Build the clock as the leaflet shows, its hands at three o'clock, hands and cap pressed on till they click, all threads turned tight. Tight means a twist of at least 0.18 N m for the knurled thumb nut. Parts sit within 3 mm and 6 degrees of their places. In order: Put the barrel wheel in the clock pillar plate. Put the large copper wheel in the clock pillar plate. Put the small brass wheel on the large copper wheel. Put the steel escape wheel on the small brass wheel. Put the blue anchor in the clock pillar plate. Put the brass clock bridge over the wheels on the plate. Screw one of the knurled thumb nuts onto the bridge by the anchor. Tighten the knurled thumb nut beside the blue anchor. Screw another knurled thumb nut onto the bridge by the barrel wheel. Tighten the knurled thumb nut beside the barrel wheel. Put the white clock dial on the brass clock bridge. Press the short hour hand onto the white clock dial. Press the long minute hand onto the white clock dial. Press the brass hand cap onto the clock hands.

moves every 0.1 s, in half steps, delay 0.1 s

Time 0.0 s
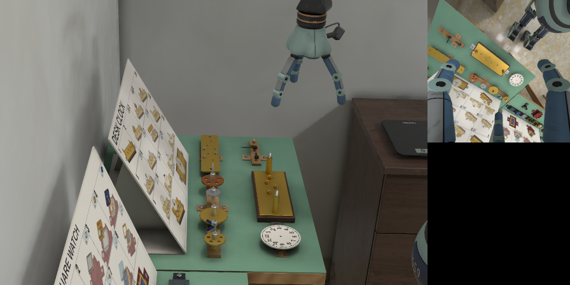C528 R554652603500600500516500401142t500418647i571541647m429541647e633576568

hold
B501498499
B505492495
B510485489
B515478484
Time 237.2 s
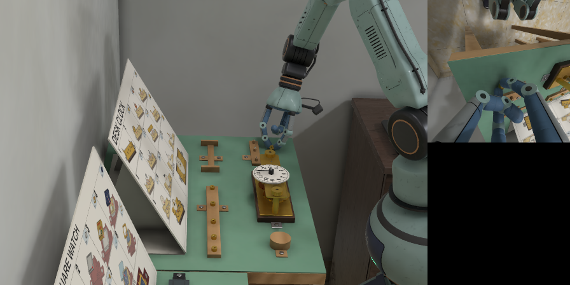C528 R549719670480593468452462421019t500527600i510505647m488506648e582594640

R497496492527500481500t500499500
R498496493529500483500
R495496493527500484500t500500499i495500498
R496498496516500491500t500500498
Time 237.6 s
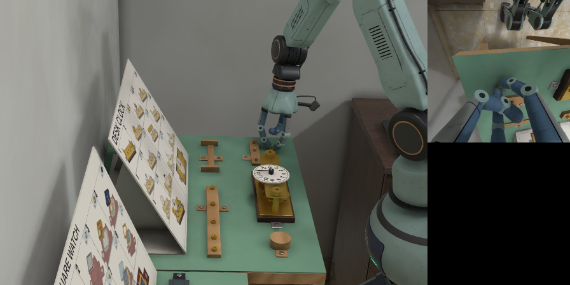C528 R549718669493599488449486415018t500527600i509505647m487505648e582589629

Rt500501499
R501502501501500499500
hold
hold
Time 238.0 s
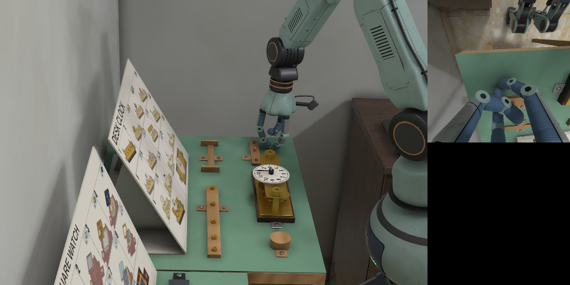C528 R549718669496600493449492415018t500528599i508505646m488505648e581588626

R500492500
R503484500497500500500
R512488505488500508500
R520498510477500514500t500499500
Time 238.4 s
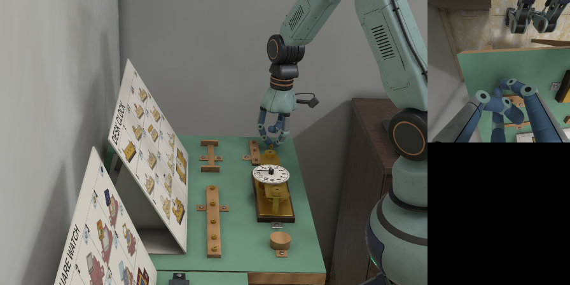C528 R549715669495599491449490415017t500528599i508506646m489504648e582587626

R523502513473500516500
R523502513471500517500
R525502511471500517500m502500499
R523502510474500517500t500500501
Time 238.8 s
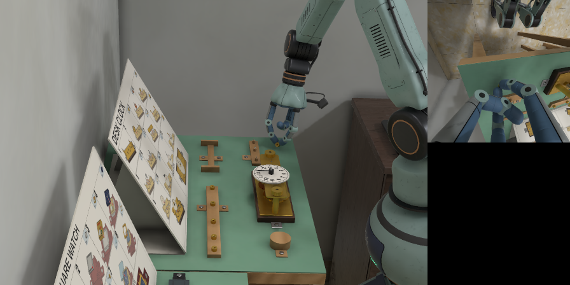C528 R554716671483594471451467419017t500527599i508506646m489504648e584590634

R515502508485500511500
hold
hold
Ri502501500m498501500
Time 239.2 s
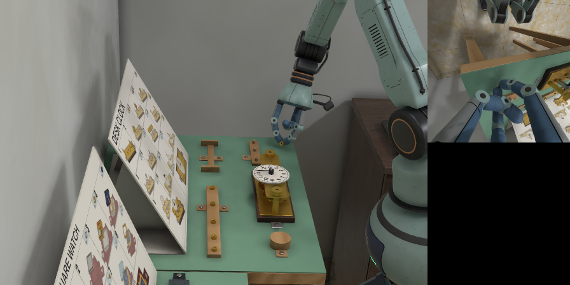C528 R556716672477590462454456423017t500527600i508506646m488504648e585593641

Rt500499499
Rt500500499
Rt500500499i503501500m498502500
Rm498503500
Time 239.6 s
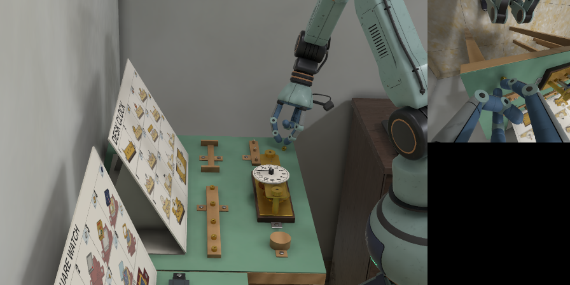C528 R556716672477590463454456423019t500527599i509507646m487505648e585593641

Ri503501500
Rt500500501i503501500m498502500
Rm498502500
Rt500500499i503501500
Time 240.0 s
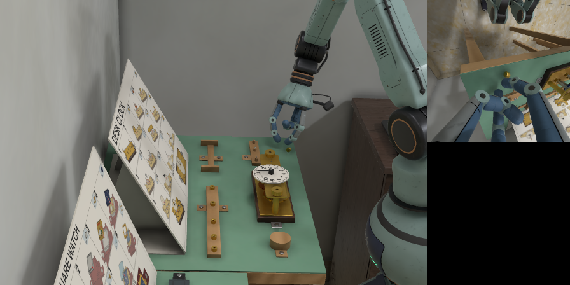C528 R556716672477590463454456423023t500527599i512508646m485508648e585593641

Rt500499500m498502500
Rt500499500i502501500m498502500
Rt500500499i502501500
R501500499i502501499m498501499
R509498492504498498500i502501500m498501500
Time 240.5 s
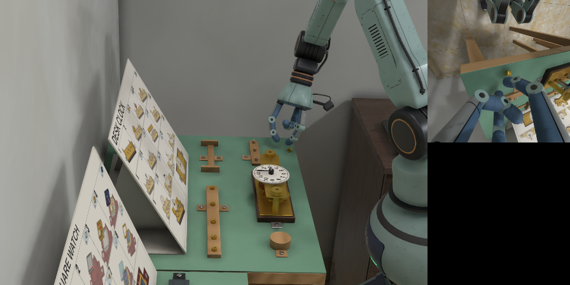C528 R556716672477590463454456423027t500526598i515509646m482510647e585593641

R518496486510496495500i503502500m498501499
R519496482512494492500t500500501i504502501m498501500
R519498482512494492500t500501502m498501500
R512498489t500501502i504502501m498501500
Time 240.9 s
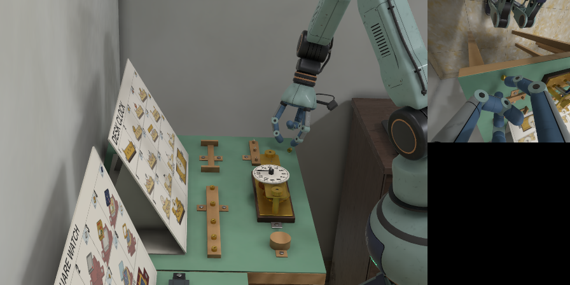C528 R560715669481593467454462419031t500527598i518510646m480511647e586590637

Rt500501503
Ri503502501
Rt500501502i502501500
hold
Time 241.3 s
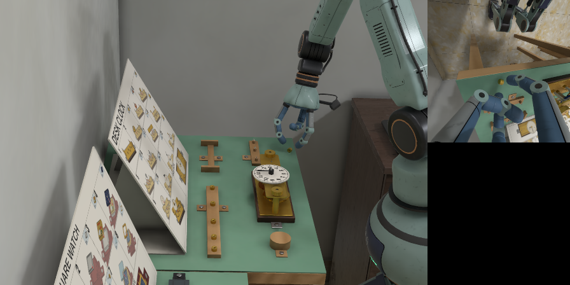C528 R561715668483594470455466418036t500528601i522512647m479512647e587588634

R499504501500492500500t500500501
R495506503500486500500t500499500
R495506503500482500500
R496506502500482500500
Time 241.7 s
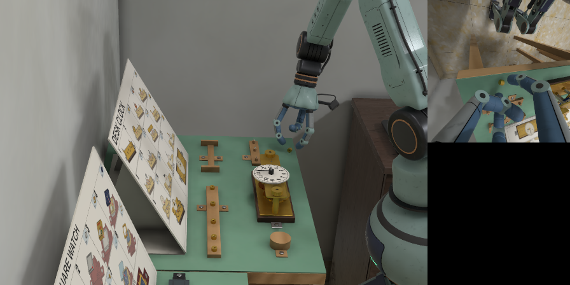C528 R561716668485594469459466415037t500528602i523513647m479512647e586589635

R495506503500482500500t500501500
R495506503500482500500
R497508500
R500508500
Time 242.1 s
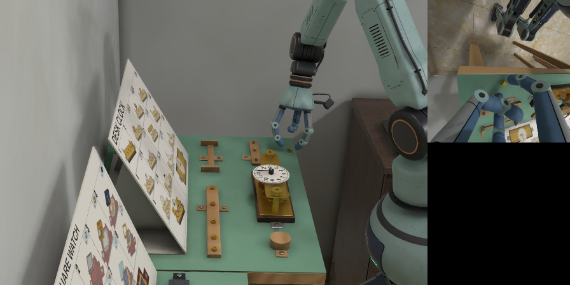C528 R560717669489594467471465411037t500529602i523513647m479512647e584591637

R500508500t500499500
R500508500t500499499
R500506500t500499500
Rt500500501
